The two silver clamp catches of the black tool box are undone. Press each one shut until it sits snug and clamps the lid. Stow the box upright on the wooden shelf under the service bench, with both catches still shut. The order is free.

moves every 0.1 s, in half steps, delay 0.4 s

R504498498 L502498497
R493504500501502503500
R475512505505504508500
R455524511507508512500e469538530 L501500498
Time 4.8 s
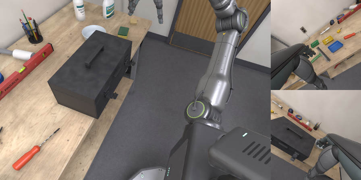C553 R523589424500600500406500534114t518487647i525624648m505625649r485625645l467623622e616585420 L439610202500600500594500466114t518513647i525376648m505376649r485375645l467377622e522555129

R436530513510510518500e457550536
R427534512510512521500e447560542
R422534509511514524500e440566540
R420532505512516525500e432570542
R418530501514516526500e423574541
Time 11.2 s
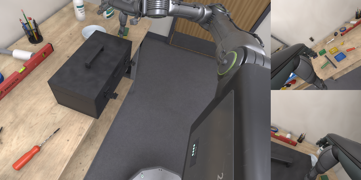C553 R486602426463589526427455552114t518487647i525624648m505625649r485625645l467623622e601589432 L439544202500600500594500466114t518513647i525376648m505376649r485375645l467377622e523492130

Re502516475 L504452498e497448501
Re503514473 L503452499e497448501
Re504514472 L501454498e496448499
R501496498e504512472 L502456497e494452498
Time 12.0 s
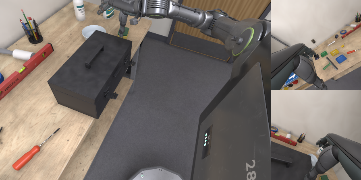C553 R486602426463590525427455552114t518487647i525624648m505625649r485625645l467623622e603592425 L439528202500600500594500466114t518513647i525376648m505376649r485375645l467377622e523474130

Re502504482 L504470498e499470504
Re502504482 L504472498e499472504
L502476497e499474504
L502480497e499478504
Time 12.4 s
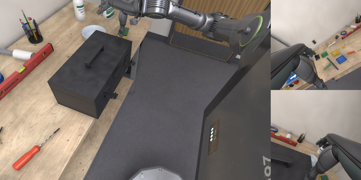C553 R485602425463590525427455552114t518487647i525624648m505625649r485625645l467623622e603593421 L439522202500600500594500466114t518513647i525376648m505376649r485375645l467377622e522468129

L501484498e499482504
L503486499e499484504
R503496499 L504488498
L504492498
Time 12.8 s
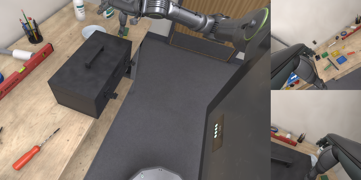C553 R486602426463590525427455552114t518487647i525624648m505625649r485625645l467623622e604594418 L439517202500600500594500466114t518513647i525376648m505376649r485375645l467377622e522463129

hold
hold
hold
R528496501507502507500
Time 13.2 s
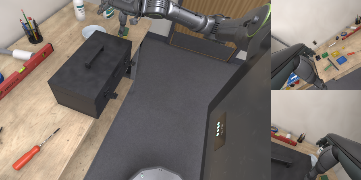C553 R485602426464590526427455552114t518487647i525624648m505625649r485625645l467623622e604594417 L439515202500600500594500466114t518513647i525376648m505376649r485375645l467377622e522461129

R555496503513504516500
R586498504518508524500
R602498505522508529500
R606510502524510530500
R604526498524508530500
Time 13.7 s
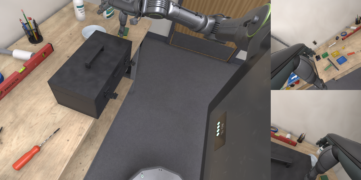C553 R486602426463589526427454552114t518487647i525624648m505625649r485625645l467623622e606593417 L439515202500600500594500466114t518513647i525376648m505376649r485375645l467377622e522461129

R593548496522508529500
R575572494518506524500
R556590491515506517500
R537590491511506512500
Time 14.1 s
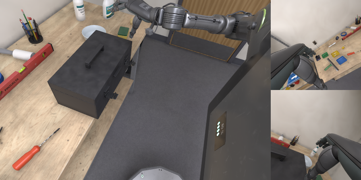C553 R501602427452579538438438548114t518487647i525624648m505625649r485625645l467623622e627586413 L440515202500600500594500466114t518513647i525376648m505376649r485375645l467377622e522461129

R524574492507504507500
R513544494
hold
hold
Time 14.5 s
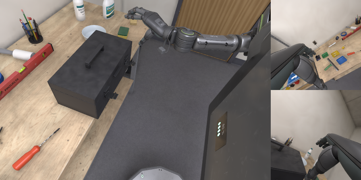C553 R514611427443566548450425543114t518487647i525624648m505625649r485625645l467623622e644596394 L439515202500600500594500466114t518513647i525376648m505376649r485375645l467377622e522460130

R503500499
hold
hold
R504514498
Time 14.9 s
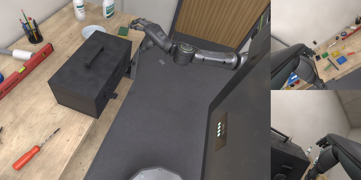C553 R517621426441562552453422541114t518487647i525624648m505625649r485625645l467623622e646606382 L439515202500600500594500466114t518513647i525376648m505376649r485375645l467377622e522460130

R504536498
R503562495
R501578491
R494576480
R482560465
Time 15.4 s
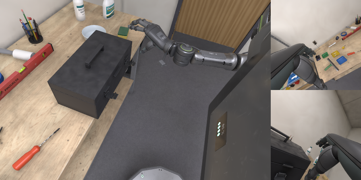C553 R517622426442563552453422541114t518487647i525624648m505625649r485625645l467623622e646607381 L439515202500600500594500466114t518513647i525376648m505376649r485375645l467377622e522460130

R470534454
R462510452
R463482462
R468460476
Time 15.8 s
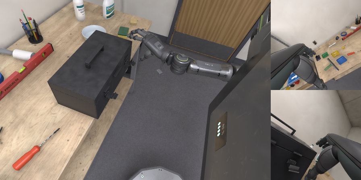C553 R516635424442563552453422541114t518487647i525624648m505625649r485625645l467623622e644615371 L439515202500600500594500466114t518513647i525376648m505376649r485375645l467377622e522460130

R473446494
R473442504
R476444508
R478452507t501502501
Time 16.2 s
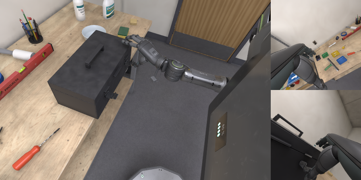C553 R510636417442563552453422541114t517486647i525624648m505625649r485625645l467623622e638624360 L439515202500600500594500466114t518513647i525376648m505376649r485375645l467377622e522460130

R484464506
R492480502
R505492492
R520500477502496501500
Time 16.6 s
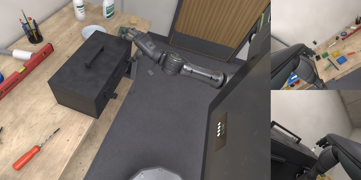C553 R505627418442563551453422541114t517486646i525624648m505625649r485625645l467623622e634625365 L439515202500600500594500466114t518513647i525376648m505376649r485375645l467377622e522460130

R525508454502490501500
R522516430500482500500
R504522410499476502500t500499500
R488530394499470502500
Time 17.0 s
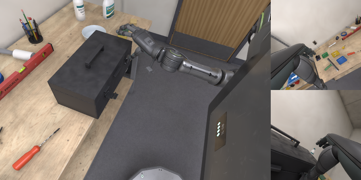C553 R504624417442563551453422541114t518487647i525624648m505625649r485625645l467623622e632624368 L439515202500600500594500466114t518513647i525376648m505376649r485375645l467377622e522460130

R478532395499470502500
R476532401498470499500
R477528411498472499500
R483524424498476499500
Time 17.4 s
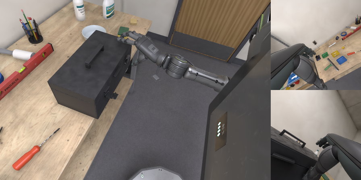C553 R506627405437562546449422536114t518487647i525624648m505625649r485625645l467623622e637625359 L440515202500600500594500466114t518513647i525376648m505376649r485375645l467377622e522460130

R485520435499480502500
R490516443499482502500
R487516446497482501500
R484516444497482501500
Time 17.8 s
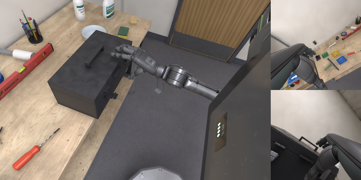C553 R501632388431563535443422527114t518487647i525624648m505625649r485625645l467623622e635630342 L439515202500600500594500466114t518513647i525376648m505376649r485375645l467377622e522460130

R479518441497484501500
R477516437499486502500
R472514436500488500500
R467508438
